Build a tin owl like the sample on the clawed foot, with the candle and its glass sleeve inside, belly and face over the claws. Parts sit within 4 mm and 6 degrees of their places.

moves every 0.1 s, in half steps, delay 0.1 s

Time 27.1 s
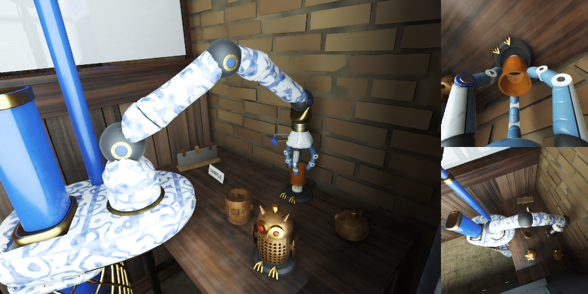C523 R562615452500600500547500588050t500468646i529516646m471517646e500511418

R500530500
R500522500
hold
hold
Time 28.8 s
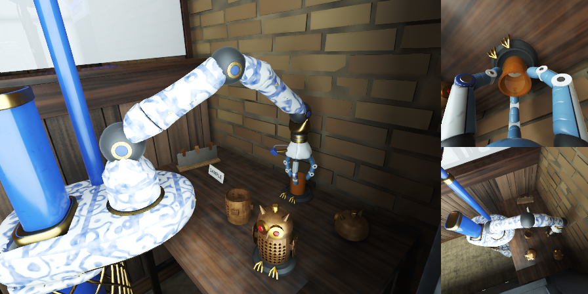C523 R562624452501600500547500588050t500468646i528516646m471517646e502515419

hold
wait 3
R498500498t500508497i490495497m510494497
R498498498t500503499i497498499m503498499
Rt500499500i501500500m499500500
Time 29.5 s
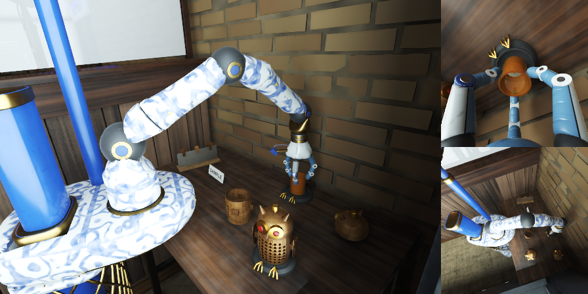C523 R562624452501600500547500588050t500468646i528517646m471517646e502515419

Rt500499500i501500500m499501500
Rt500498500i501501500m499501500
Rt500498500i502501500m498501500
Rt500494500i505503500m495503500
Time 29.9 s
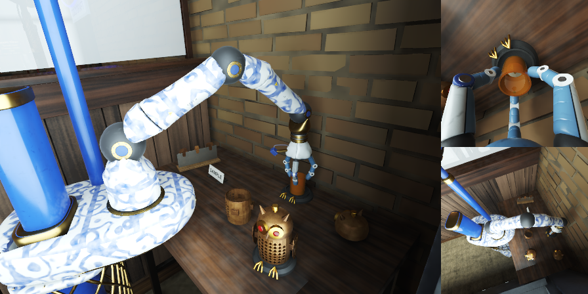C523 R562623452501600500547500588055t500465647i530518646m469518646e502515419

Rt500489500i509505500m491505500
Rt500485500i513507500m487507500
Rm490506500
Ri507504500
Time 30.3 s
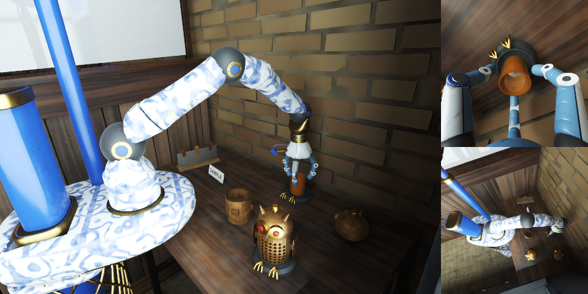C523 R562623452501600500547500588079t500452647i541523647m459524647e502515419

Ri503502500
R500494500t500505500i496498500m504498500
R500480500t500510500i490494500m509495500
R496462504500502500500t500512500i490494500m510494500
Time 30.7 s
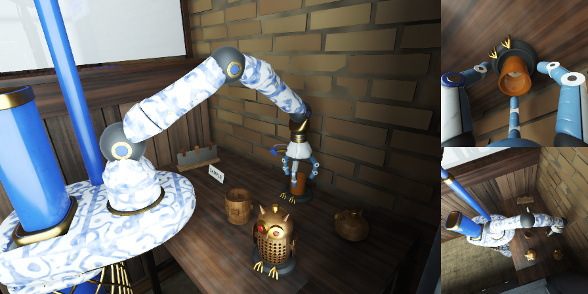C523 R562623452501600500547500588082t500451647i543525647m457525647e501514419

R483444517500506500500t500512500i490494500m510494500
R465440533502512500500t500512500i489494500m510494500
R444456556502528500500t500511500i490494500m510494500
R428478575502546502500t500505500i495498500m504497500
